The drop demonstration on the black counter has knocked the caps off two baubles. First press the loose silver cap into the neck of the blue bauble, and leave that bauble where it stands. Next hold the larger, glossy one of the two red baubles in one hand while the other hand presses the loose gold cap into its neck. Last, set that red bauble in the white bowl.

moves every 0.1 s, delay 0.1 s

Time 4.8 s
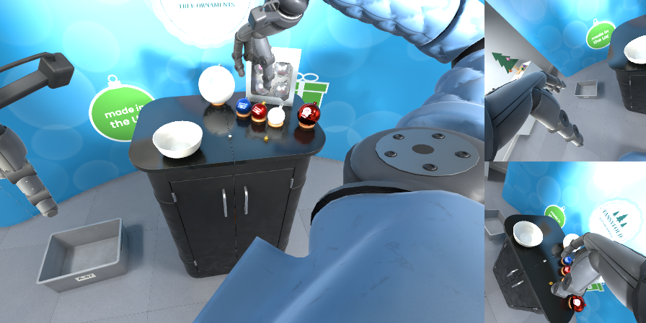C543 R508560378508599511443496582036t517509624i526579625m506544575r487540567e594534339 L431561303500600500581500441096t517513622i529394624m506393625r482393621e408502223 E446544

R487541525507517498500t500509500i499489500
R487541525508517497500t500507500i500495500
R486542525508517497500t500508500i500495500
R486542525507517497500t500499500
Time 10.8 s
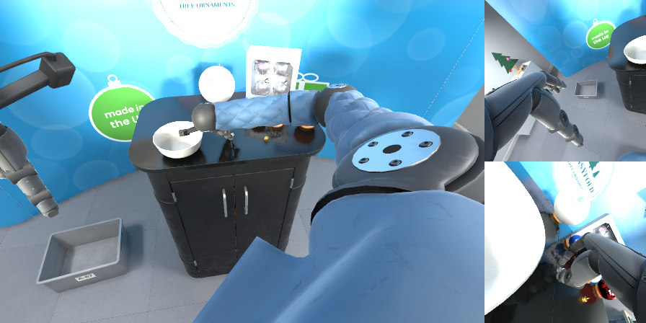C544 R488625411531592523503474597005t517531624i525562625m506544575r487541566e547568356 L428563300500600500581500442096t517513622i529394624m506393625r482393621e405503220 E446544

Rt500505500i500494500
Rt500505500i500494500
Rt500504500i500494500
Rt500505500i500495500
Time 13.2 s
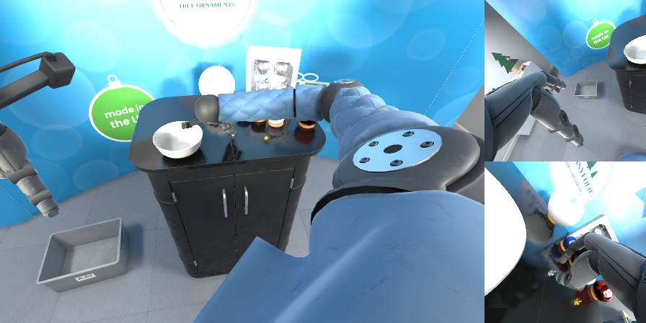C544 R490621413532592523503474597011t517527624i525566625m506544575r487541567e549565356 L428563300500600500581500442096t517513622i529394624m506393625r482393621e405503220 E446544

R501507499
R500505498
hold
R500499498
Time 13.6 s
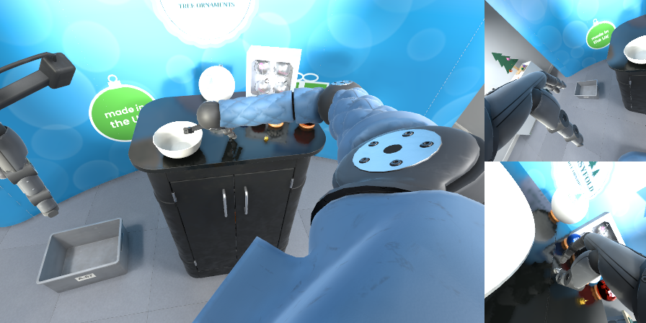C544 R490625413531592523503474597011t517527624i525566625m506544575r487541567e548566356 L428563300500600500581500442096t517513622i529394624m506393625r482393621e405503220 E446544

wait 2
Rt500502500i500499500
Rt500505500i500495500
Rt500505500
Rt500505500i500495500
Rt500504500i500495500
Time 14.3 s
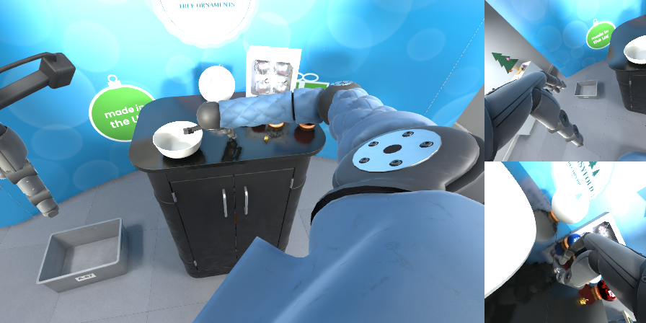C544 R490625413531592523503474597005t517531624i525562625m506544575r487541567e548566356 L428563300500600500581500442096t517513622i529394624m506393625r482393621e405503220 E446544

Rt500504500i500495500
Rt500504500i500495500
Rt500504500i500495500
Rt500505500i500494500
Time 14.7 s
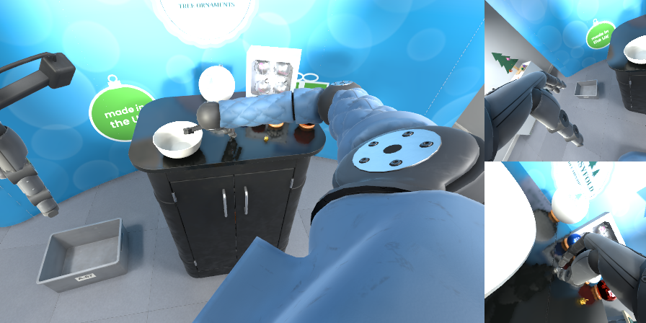C544 R490625413531592523503474597000t517536624i524557625m506544575r487541567e548566356 L428563300500600500581500442096t517513622i529394624m506393625r482393621e405503220 E446544

Rt500505500
Rt500502500
Rt501504498i500494497m500500499r500500499
Rt501508497i499491496m500500497r500500497
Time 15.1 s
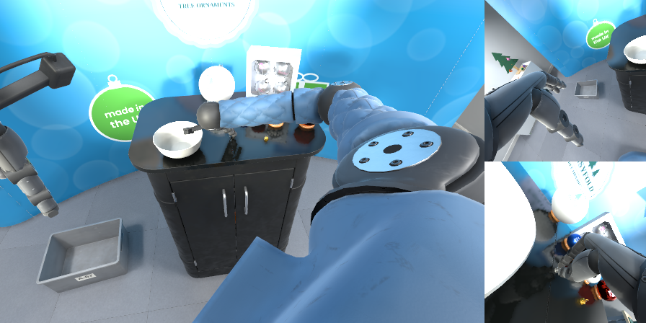C544 R490625413531592524503474597000t517539624i524553626m506544575r487541567e548566356 L428563300500600500581500442096t517513622i529394624m506393625r482393621e405503220 E446544

Rt501510496i499490495
Rm500500497r500500497
Rt503510497i499492497m500500497r500500497
Rm500500497r500500497
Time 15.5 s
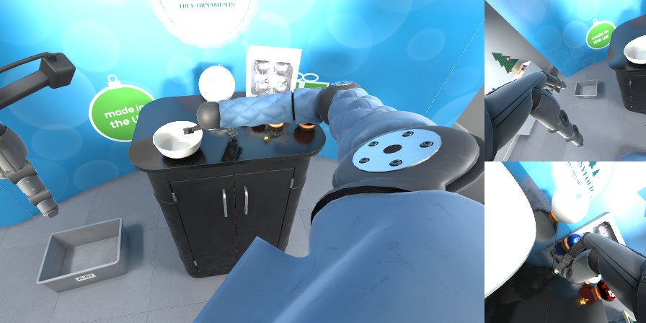C544 R490625413531592523503474597000t514541623i524550624m506544572r487541564e548566356 L428563300500600500581500442096t517513622i529394624m506393625r482393621e405503220 E446544

Rt505509497m500500497r500500497
hold
Rt504508497i499491496m500500497r500500497
R501489501500498500500
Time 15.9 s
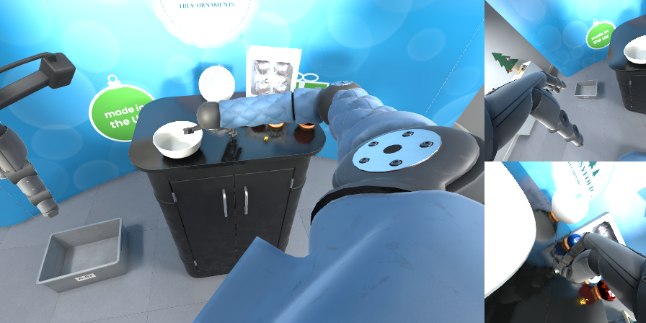C544 R490625413531592523503474597000t515542623i524551625m506544568r487541560e548566356 L428563300500600500581500442096t517513622i529394624m506393625r482393621e405503220 E446544

R502478504499496500500
R504467508498495501500t504508497m500500497r500501498
R504460510497494501500
R506461518496492501500
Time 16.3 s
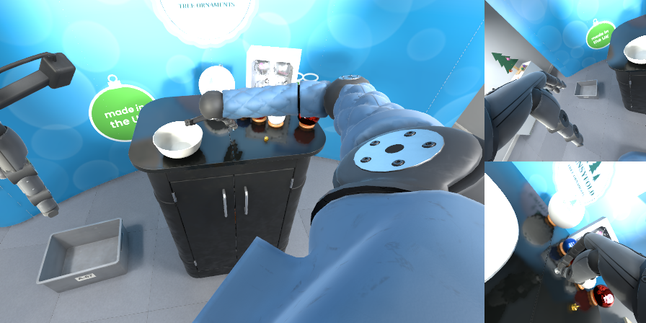C544 R491617415530593524498476597000t515542622i524550624m506544565r487541558e552563356 L428563300500600500581500442096t517513622i529394624m506393625r482393621e405503220 E446544

R508467526495490502500t505508498m500501499r500502499
R510477535494488503500
R512488541494487503500
R514495544495487502500
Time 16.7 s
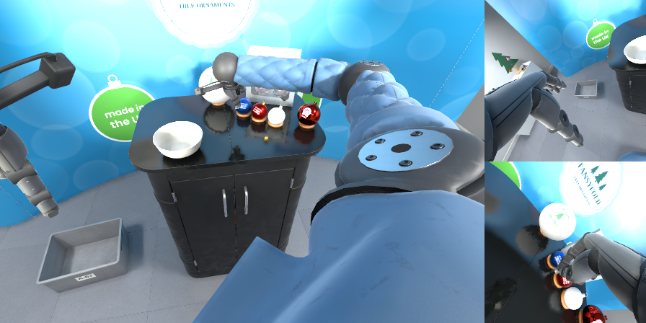C544 R494604427524595520484484597000t515541623i524550624m506545563r486543556e557556356 L428563300500600500581500442096t517513622i529394624m506393625r482393621e405503220 E446544

R513497544495488502500
R511500538496490502500
R509505531498493502500
R506507520499496501500
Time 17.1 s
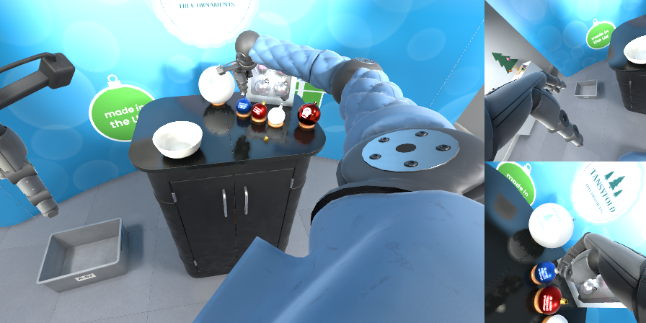C544 R499603446518597516467491594000t515541623i524550624m506545563r486543556e552556358 L427563300500600500581500441096t517513622i529394624m506393625r482393621e405503219 E446544

R503506510t505509497
R501503503
hold
hold
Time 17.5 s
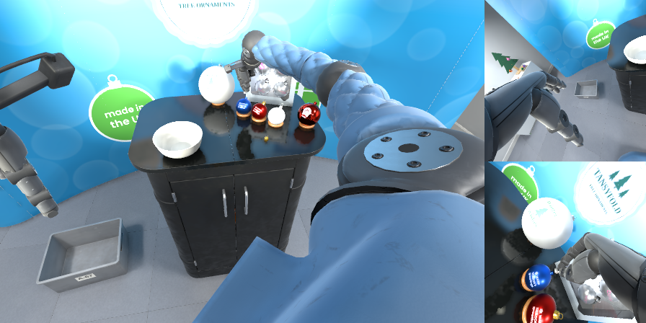C544 R501606453516598515464492593000t515541623i524550624m506545563r486543556e546557358 L428563300500600500581500441096t517513622i529394624m506393625r482393621e405503219 E446544

hold
R501502498
R502506498500501500500
R502506498e496500501
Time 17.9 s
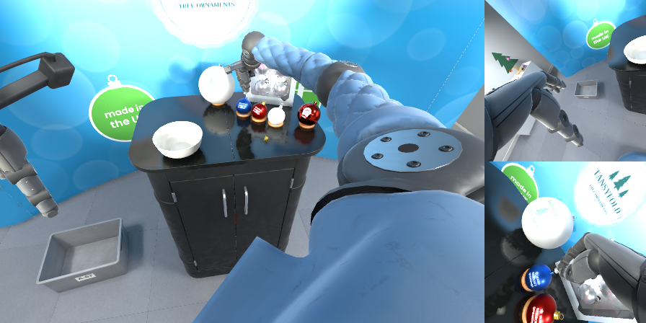C544 R501607453516597515464492593000t516541623i524550624m506545563r486543556e546558358 L428563300500600500581500442096t517513622i529394624m506393625r482393621e405503219 E446544

R502504499
R502501500t506509497
R502502500
R502502501
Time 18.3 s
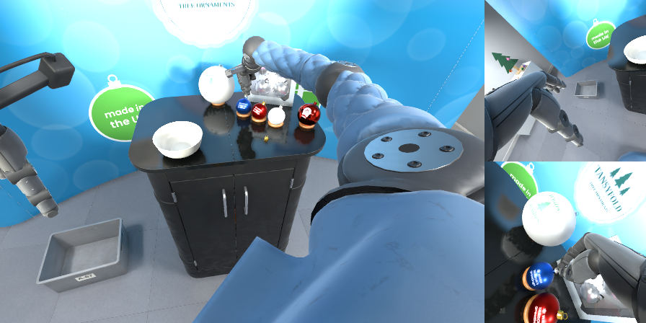C544 R501610453517597515465492593000t516541623i524550624m506545563r486543556e546558358 L428563300500600500581500442096t517513622i529394624m506393625r482393621e405503219 E446544

R503502501
hold
R501499498
R500498497
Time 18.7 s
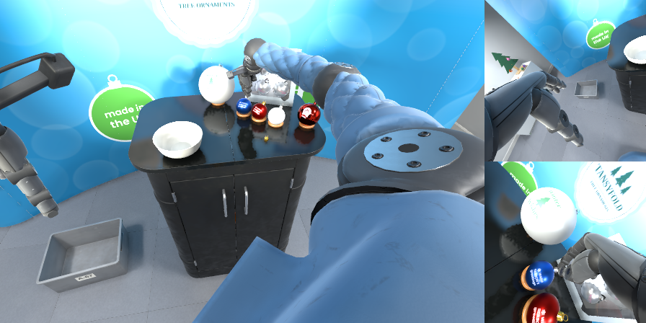C544 R502611454517598515465492593000t518540623i524551625m506545563r486543556e544558358 L428563300500600500581500442096t517513622i529394624m506393625r482393621e405503219 E446544

R499498496
hold
hold
hold
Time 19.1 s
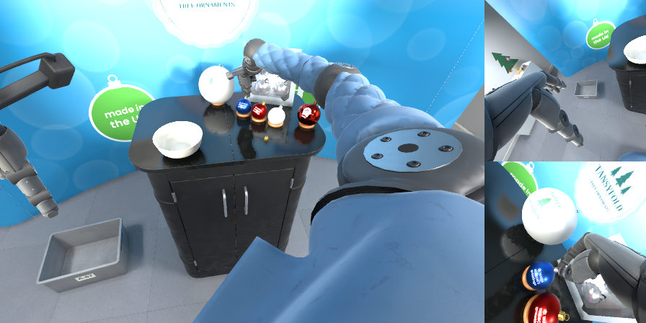C544 R502611454517597515465492593000t518540623i524551625m506545563r486543556e545558358 L428563300500600500581500441096t517513622i529394624m506393625r482393621e405503219 E446544

hold
Rt502510496
hold
R500497497503500499500
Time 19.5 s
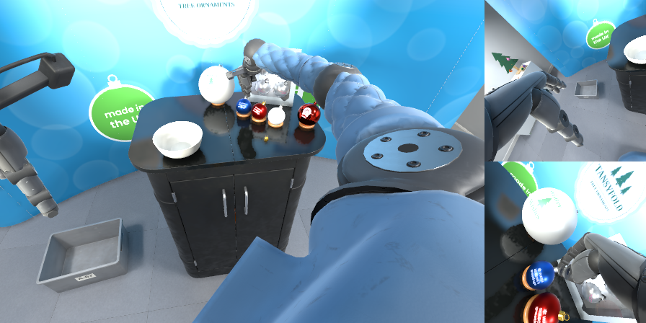C544 R502611454517597515465492593000t518540623i524551625m506545563r486543556e545558358 L428563300500600500581500442096t517513622i529394624m506393625r482393621e405503219 E446544

R499497495506500497500
R498497492509500495500
R497496491513500493500
R496497490515500492500
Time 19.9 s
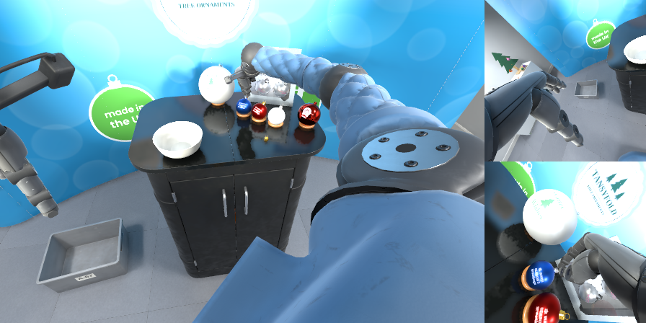C544 R502611453521595523464486592000t516541623i524551625m506545563r486543556e549559358 L428563300500600500581500442096t517513622i529394624m506393625r482393621e405503219 E446544

R496498489515500492500
R495498490515500492500
R496498491514500493500
R496499492511500494500
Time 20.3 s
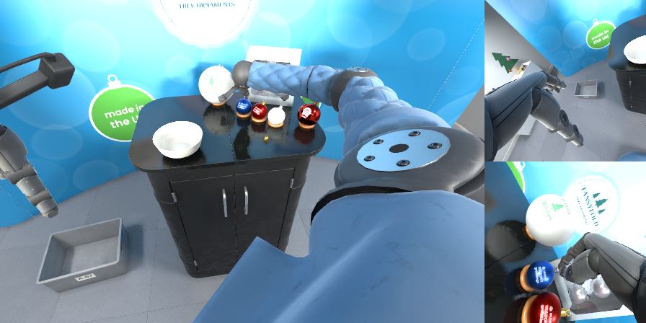C544 R500610450532584544461469587000t516541622i524551625m506545563r486543556e553560357 L428563300500600500581500442096t517513622i529394624m506393625r482393621e405503219 E446544

R498498494508500495500
R499498495505500497500
hold
hold
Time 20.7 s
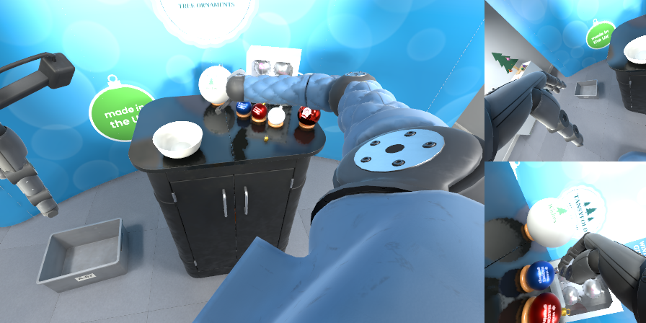C544 R499610448537575554459461582000t516541622i524551625m506545563r486543556e553562356 L428563300500600500581500442096t517513622i529394624m506393625r482393621e405503219 E446544

hold
R502495501496499503500
R503492503491498506500
R504491504487498508500
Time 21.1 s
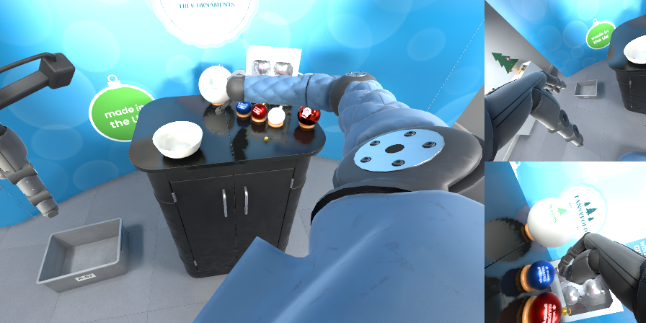C544 R499609448536577553459462583000t516541622i524551625m506545563r486543556e553561356 L428563300500600500581500442096t517513622i529394624m506393625r482393621e405503219 E446544

R504492504485497510500
R505493505485497511500
R504494506485497510500
R503496505486497509500
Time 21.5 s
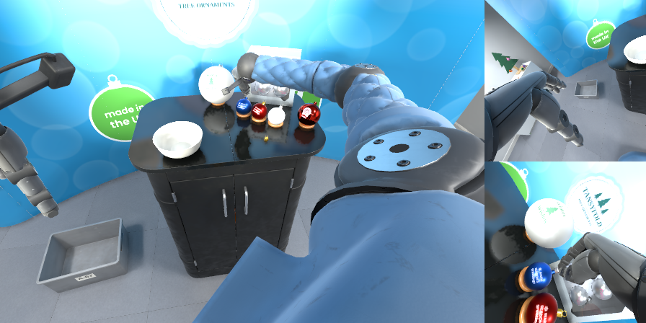C544 R501607451522591536460475588000t516541622i524551625m506545563r486543556e555558357 L428563300500600500581500441096t517513622i529394624m506393625r482393621e405503219 E446544

R503496504488497508500
R503497502491498507500t505509497
R501498500494499505500
R501497499497499502500
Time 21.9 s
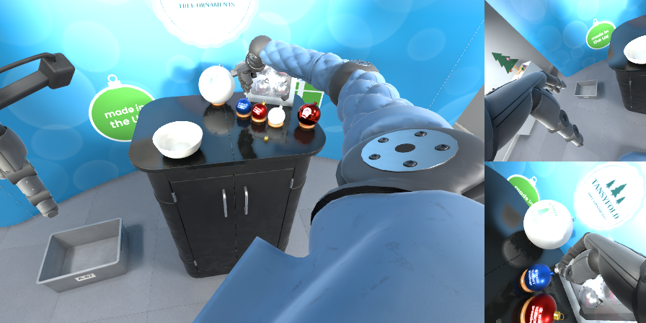C544 R501607453510598518459487590000t516541622i524551625m506545563r486543556e551557357 L428563300500600500581500442096t517513622i529394624m506393625r482393621e405503219 E446544

hold
hold
hold
R502502497503501500500
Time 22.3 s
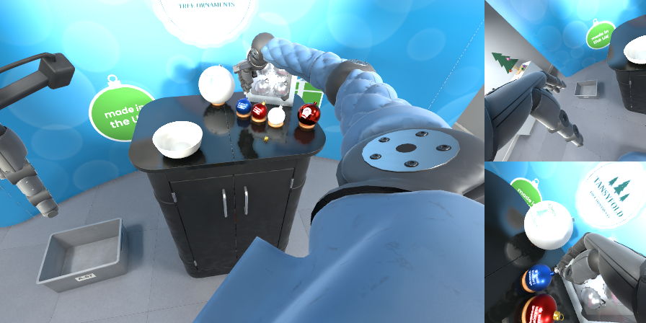C544 R501607453508598516458489590000t517541623i524551625m506545563r486543556e550557358 L428563300500600500581500441096t517513622i529394624m506393625r482393621e405503219 E446544

R502506495505502500500
R502505496
R501503498e498500500
R502503500e496499501
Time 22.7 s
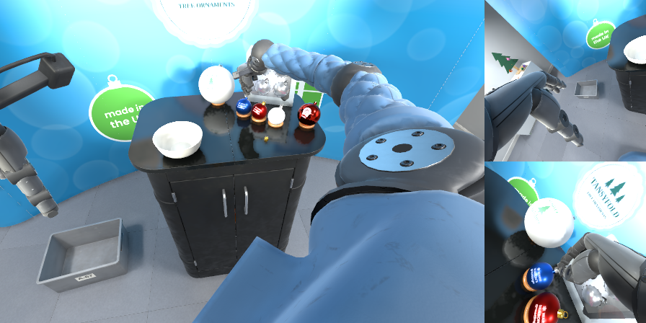C544 R502609452508598520460485590000t517541623i524551625m506545563r486543556e553557357 L428563300500600500581500442096t517513622i529394624m506393625r482393621e405503219 E446544

R502501501
R502501501
R502501501
R503501500497500502500
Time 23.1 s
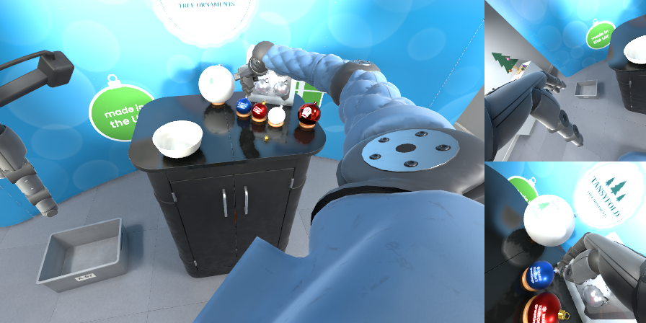C544 R503610453508598520460485590000t517541623i524551625m506545563r486543556e552557357 L428563300500600500581500441096t517513622i529394624m506393625r482393621e405503219 E446544

R501500500494500504500
R501499500493501505500
R501500498494500504500
R500499498497500502500
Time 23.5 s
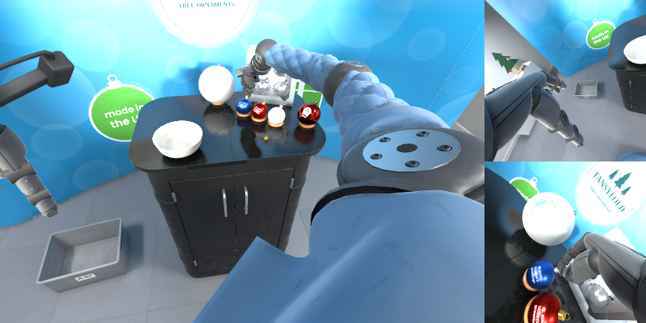C544 R503611454503599512461490591000t517541623i524551625m506545563r486543556e549558358 L428563300500600500581500442096t517513622i529394624m506393625r482393621e405503219 E446544

R500498498499500501500
hold
hold
R500498497
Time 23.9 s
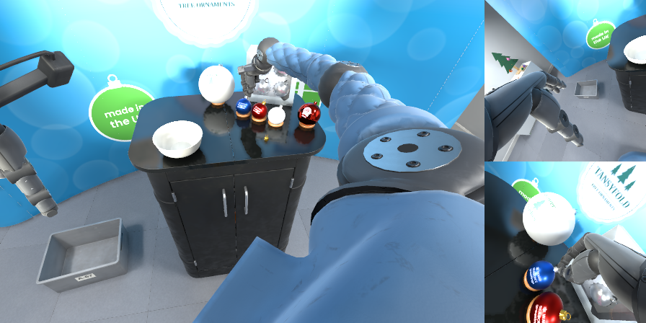C544 R503612454501600509461492592000t517541623i524552625m506545563r486543556e547558358 L428563300500600500581500442096t517513622i529394624m506393625r482393621e405503219 E446544

R499497495
R499496494
R498496494
R498496494
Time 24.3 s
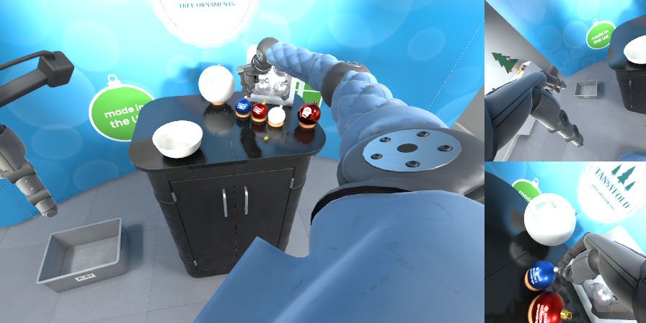C544 R503611453501600509461492592000t517541623i524552625m506545563r486543556e548557358 L428563300500600500581500442096t517513622i529394624m506393625r482393621e405503219 E446544

R498496494
R498496495t503509497
R498497495
hold
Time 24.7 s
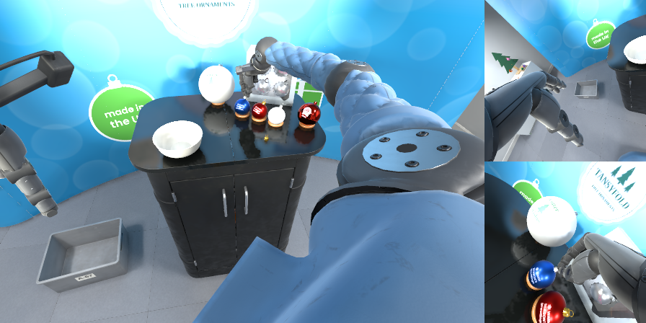C544 R502611451501600509461492592000t517541623i524552625m506545563r486543556e550557358 L428563300500600500581500442096t517513622i529394624m506393625r482393621e405503219 E446544

hold
hold
R499497497
R498496496
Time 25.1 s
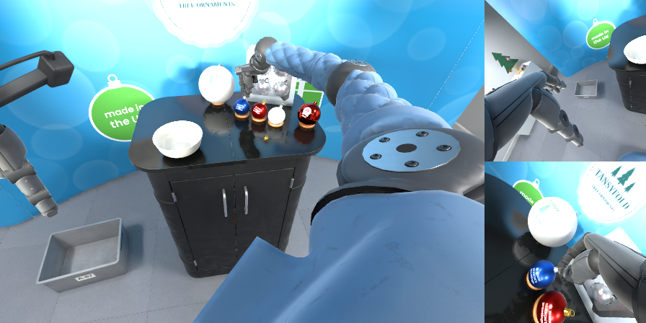C544 R501611451501600509461492592000t517541623i524551625m506545563r486543556e550557358 L428563300500600500581500442096t517513622i529394624m506393625r482393621e405503219 E446544

R498496494503500498500
R497496492505500496500
R495496492506500495500
R494496492507500494500
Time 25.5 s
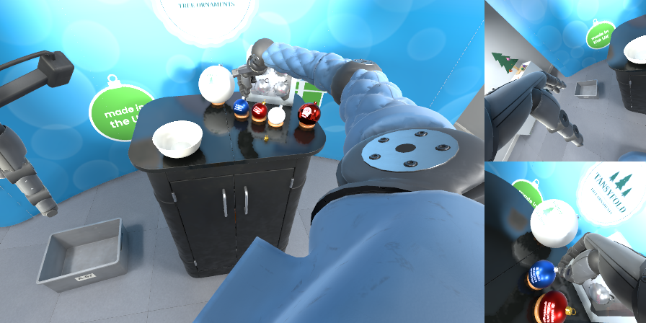C544 R500610449505599514460489591000t517541623i524551625m506545563r486543556e553556357 L428563300500600500581500441096t517513622i529394624m506393625r482393621e405503219 E446544

R495497492507500494500
R496498493506500495500
R498498495504500497500
R499498496503500498500
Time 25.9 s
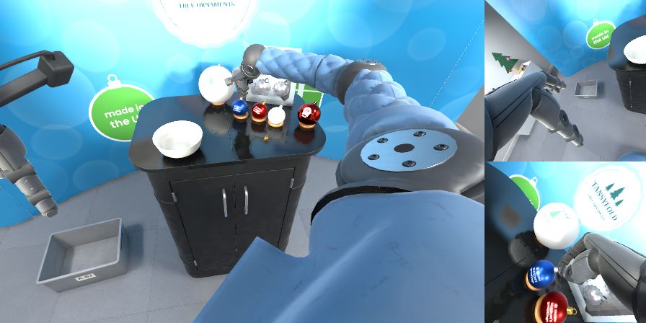C544 R498609447513596523459483590000t517541623i524551625m506545563r486543556e555556357 L428563300500600500581500442096t517513622i529394624m506393625r482393621e405503219 E446544

R499498497
hold
hold
R501498498502500498500
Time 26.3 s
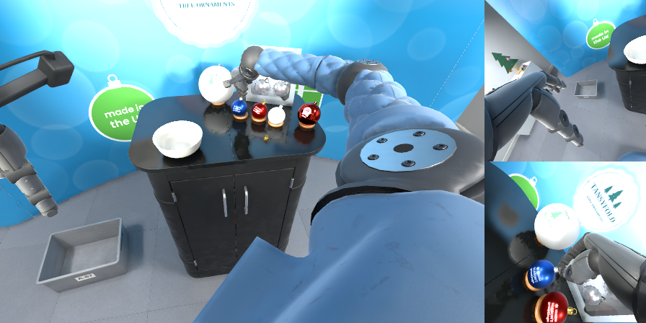C544 R498609447514596525459482590000t517541623i524551625m506545563r486543556e555556357 L428563300500600500581500442096t517513622i529394624m506393625r482393621e405503219 E446544

R501499497505500496500
R500500497508500494500
R500499497510500493500
R500499497511500492500
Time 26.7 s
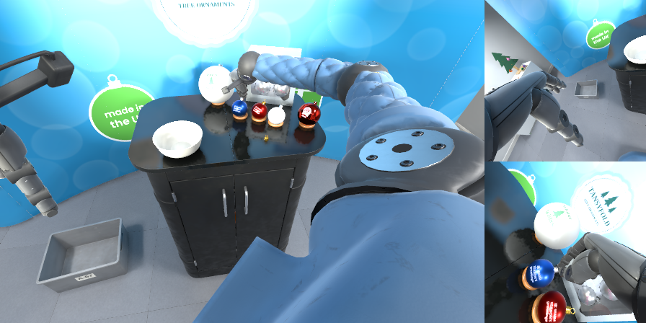C544 R498609447521592534458477588000t517541623i524551625m506545563r486543556e556557356 L428563300500600500581500441096t517513622i529394624m506393625r482393621e405503219 E446544

R501499498511500492500
R500499499510500493500
R501499499508500494500
R501498498506500496500
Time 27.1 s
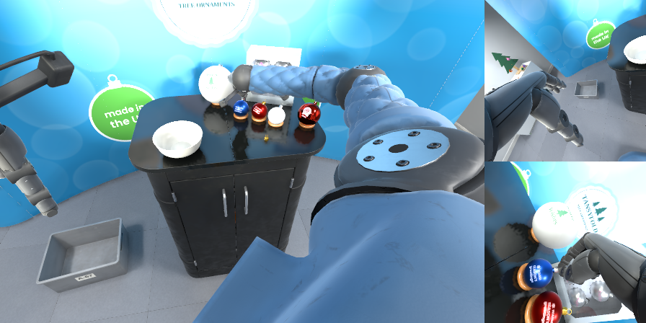C544 R499609447531583547455469583000t517541623i524551625m506545563r486543556e556559356 L428563300500600500581500442096t517513622i529394624m506393625r482393621e405503219 E446544

R500498498505500497500
hold
hold
hold
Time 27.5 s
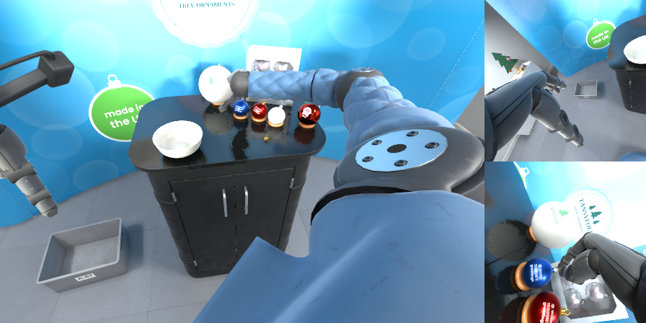C544 R499609447533579552453466582000t517541623i524551625m506545563r486543556e555560356 L428563300500600500581500442096t517513622i529394624m506393625r482393621e405503219 E446544

R502498500496500504500
R503498501491500508500
R504498501489501510500
R503498501488501510500
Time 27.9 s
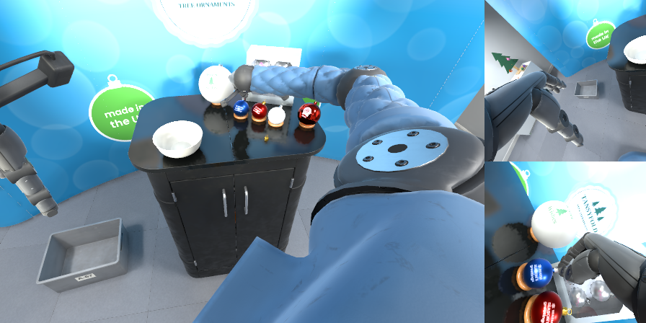C544 R499610448527585544456470585000t517541623i524551625m506545563r486543556e556559356 L428563300500600500581500442096t517513622i529394624m506393625r482393621e405503219 E446544

R502498501489501510500
R502498501490501509500
R503499500492500507500e497497501
R501499499495500505500
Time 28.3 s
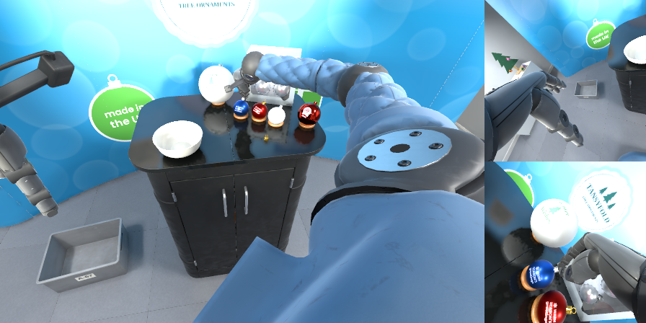C544 R500610448515594529461479590000t517541623i524551625m506545563r486543556e556557356 L428563300500600500581500441096t517513622i529394624m506393625r482393621e405503219 E446544

R501498499497500503500
R500499498499500502500
hold
R501498498
